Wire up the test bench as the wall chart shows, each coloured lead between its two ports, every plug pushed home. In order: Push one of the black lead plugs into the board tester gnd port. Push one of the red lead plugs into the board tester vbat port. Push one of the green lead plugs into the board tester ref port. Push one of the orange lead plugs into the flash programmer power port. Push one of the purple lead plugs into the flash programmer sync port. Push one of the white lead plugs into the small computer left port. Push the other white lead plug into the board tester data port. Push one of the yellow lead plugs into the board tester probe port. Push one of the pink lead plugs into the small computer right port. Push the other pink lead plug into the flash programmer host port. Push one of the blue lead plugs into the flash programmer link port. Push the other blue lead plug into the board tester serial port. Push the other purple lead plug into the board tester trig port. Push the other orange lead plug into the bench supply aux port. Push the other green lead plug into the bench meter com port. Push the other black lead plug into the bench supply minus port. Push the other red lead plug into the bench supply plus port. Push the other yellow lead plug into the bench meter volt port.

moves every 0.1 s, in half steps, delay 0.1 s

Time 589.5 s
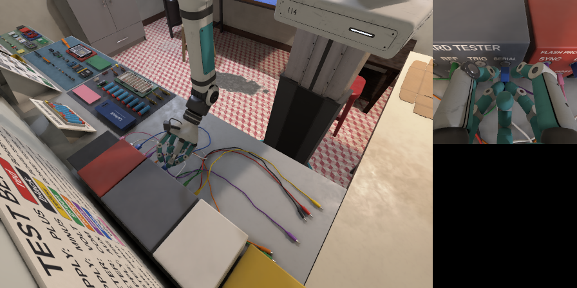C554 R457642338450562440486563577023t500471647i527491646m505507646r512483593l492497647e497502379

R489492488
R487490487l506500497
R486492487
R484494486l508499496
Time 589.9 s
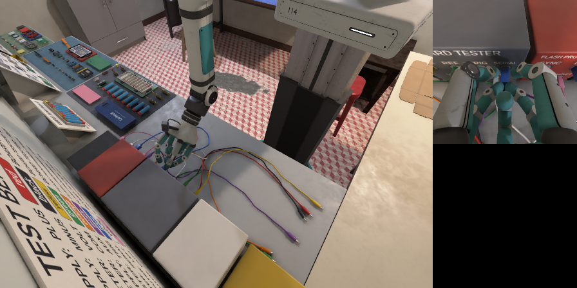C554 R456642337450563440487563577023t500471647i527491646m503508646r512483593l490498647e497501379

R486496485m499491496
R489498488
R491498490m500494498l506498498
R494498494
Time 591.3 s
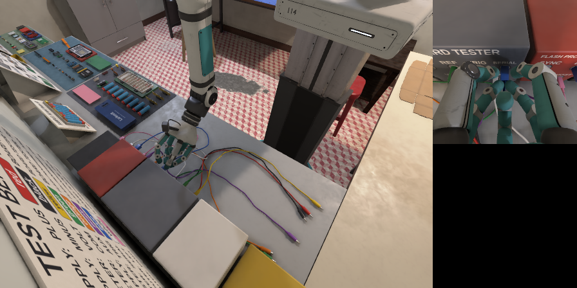C554 R456642337450562440486563576022t500471647i527491646m506505647r512483593l493495647e497502379

hold
Rm498496498
Rm499496498
Rm499496498
R502498501
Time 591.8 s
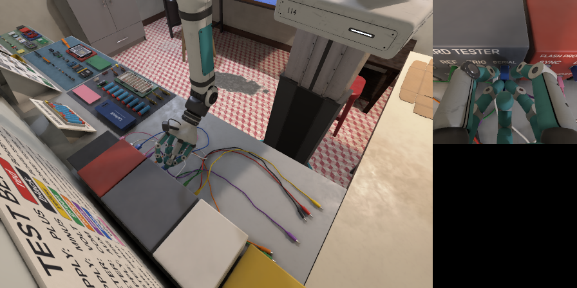C554 R456642338450562440486563576022t500471647i527491646m506502645r512483593l494494646e497502379

Rm502503500l496502500
Rm501503500
Rm500504500
Rm501505501l496501500
Rl498500500
Rm501504501
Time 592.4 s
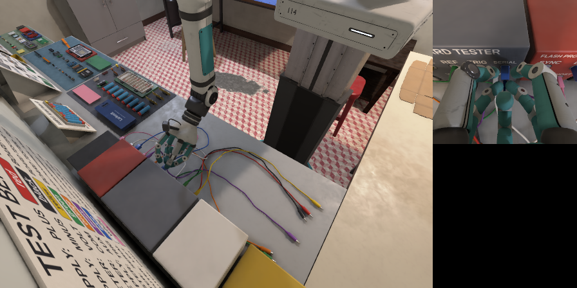C554 R456642337450562439486563576023t500471647i527491646m507506645r512483593l490496646e497502379

Rm500502501
hold
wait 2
R503494503
R506488506
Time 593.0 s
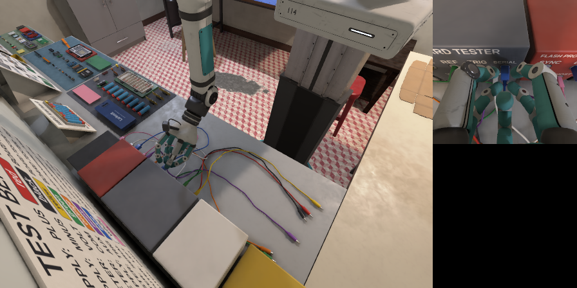C554 R456642337450562439486563576025t500471647i527491646m508509647r512483593l489496646e497502379

R513482511
R519478517
R529472520500498500500
R541470522500496500500
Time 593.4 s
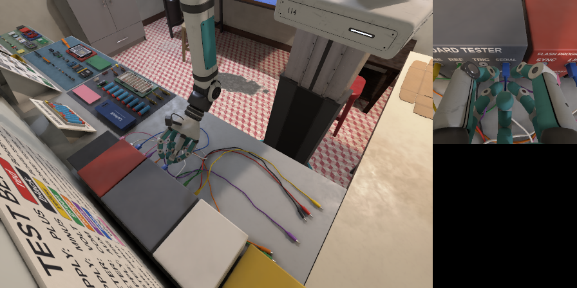C554 R459638340450562440486563576025t500471647i527491646m508509647r512483593l489496646e497499380

R554472516498490499500
R564478511498484499500
R570482501500478500500
R575488490500472500500
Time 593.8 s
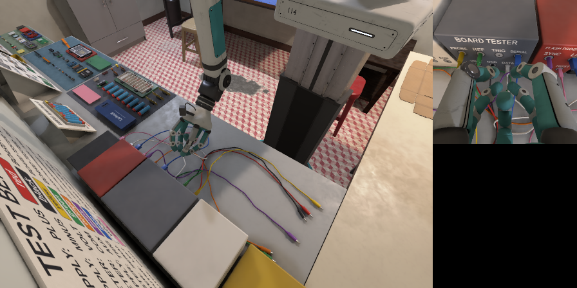C554 R471633343456562435479563575025t500471647i527491646m508509647r512483593l489496646e498493383

R579492480498468499500
R579494474498464499500
R576498469500462500500
R573500466500464500500
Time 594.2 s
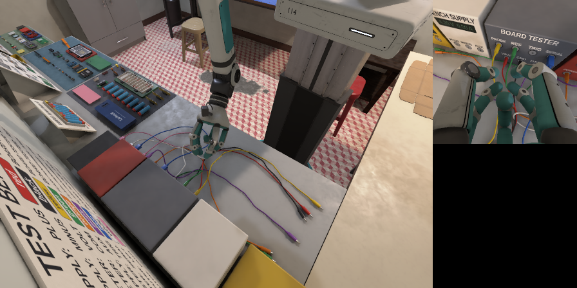C554 R488632338472562426462563567025t500471647i527491646m508509647r512483593l489496646e499492383

R571504461499464497500
R568508456499462497500
R566512451500462500500
R562514447500462500500
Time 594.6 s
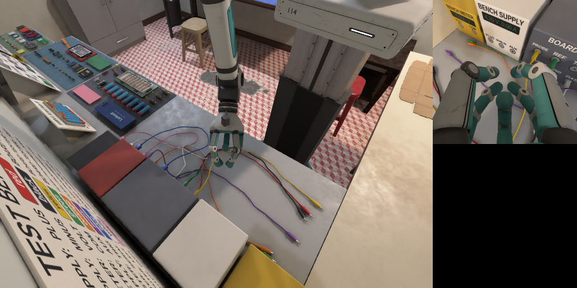C554 R504633329494562422446564555025t500471647i527491646m508509647r512483593l489496646e501493377

R561514447498464499500
R561514447498464499500
R561514445500462500500
R561514445500462500500
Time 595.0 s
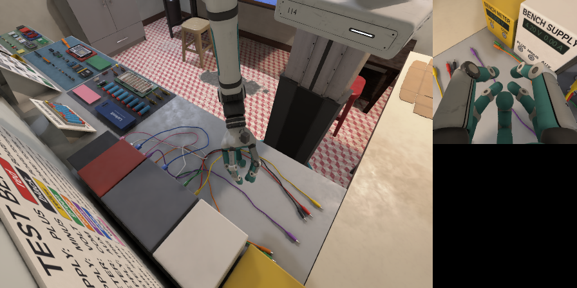C554 R518637317515562423433564538025t500471647i527491646m508509647r512483593l489496646e505496366

R559518446500464500500
R557520445500464500500
R556526447499464497500
R554530449499464497500
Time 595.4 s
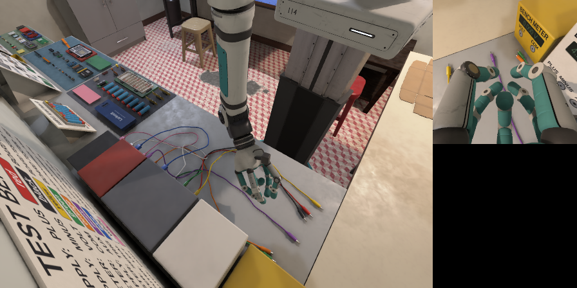C554 R531641305535562430425564518025t500471647i527491646m508509647r512483593l489496646e512500354

R549536449500468500500
R546536452500472500500
R539534460500478500500
R530528468500484500500
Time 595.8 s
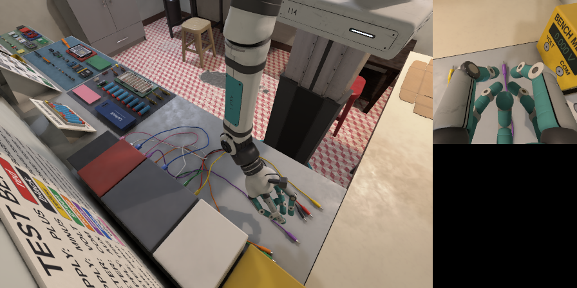C554 R542649294551562440423564501025t500471647i527491646m508509647r512483593l489496646e519509345

R522520478498490499500
R515512488
R506504496
R502500501500500500500
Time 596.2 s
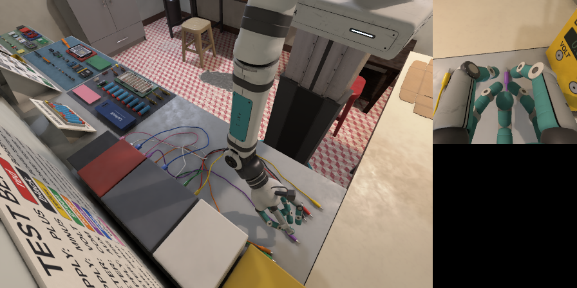C554 R546654290555561443424564496025t500471647i527491646m508509647r512483593l489496646e523515341

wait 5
R497498501
hold
R499498504
hold
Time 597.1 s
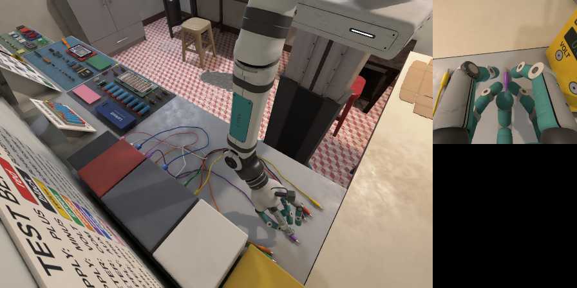C554 R546654290555561443424564496025t500471647i527491646m508509647r512483593l489496646e523515340

hold
R500512500
R501526498499498502500
R504536495
R504538495
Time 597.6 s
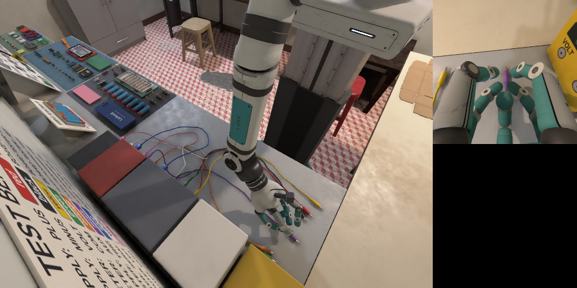C554 R546657289555562443423564495025t500471647i527491646m508509647r512483593l489496646e523518340

R504530495
R504516495
R505508498
R502506501
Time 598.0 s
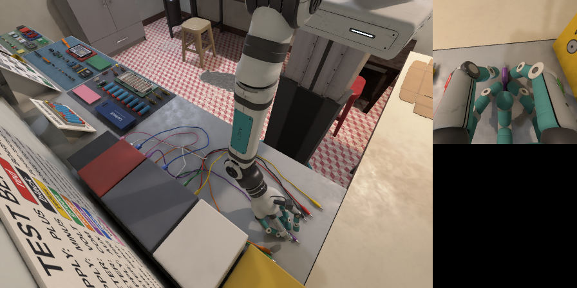C554 R547663288555562444423564495025t500471647i527491646m508509647r512483593l489496646e525525339

hold
Rm499503500l498501501
Rm498505501l497503502
Rm498506502l497504502
Rm494500499l502506499
Rm494500499l502506499
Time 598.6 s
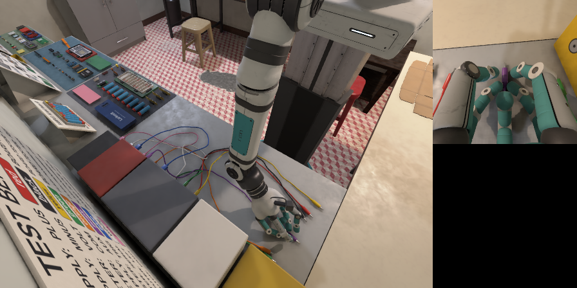C554 R547664287555561443423564495025t500471647i527491646m507509646r512483593l490495646e525526339

Rm494500499l502506499
Rm494500499l502505499
hold
Rm495500499l502505499
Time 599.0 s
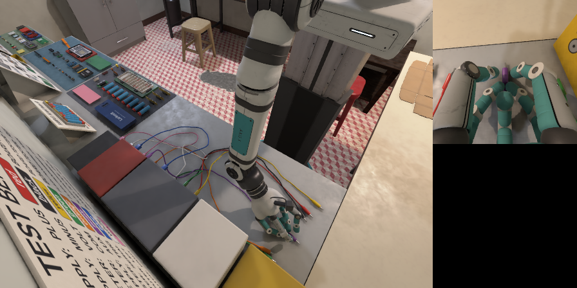C554 R547664287555561443423564495023t500471647i527491646m505507646r512483593l492498646e525526339

hold
hold
hold
hold
R501496503
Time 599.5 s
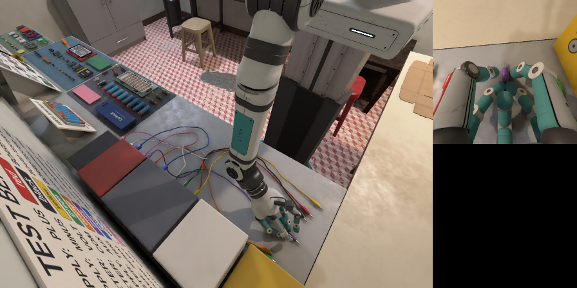C554 R547664287555561443423564495023t500471647i527491646m505507646r512483593l493498646e525526339

R501488503
R501478503m499496499l502499498
R501470503l503498498
R501474504
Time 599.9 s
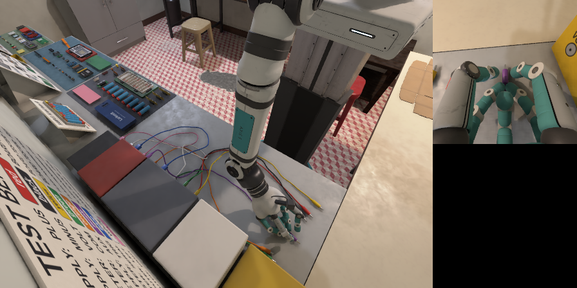C554 R547661287555562443423564495023t500471647i527491646m504508646r512483593l492498647e525523339

R499480502m499498499
R499490502l502502499
hold
hold
